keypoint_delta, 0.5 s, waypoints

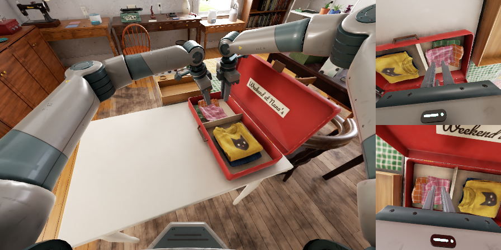R 190 449 594, 12 99 8, 31 4 -95, 19. L 99 450 566, 32 94 14, -31 -4 95, 19. Base. Head 0 48. Camera 582, 0 75 67, 100 0 0

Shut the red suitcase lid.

R500409489492499507503500512 L405441466477505501477508501 B500500500
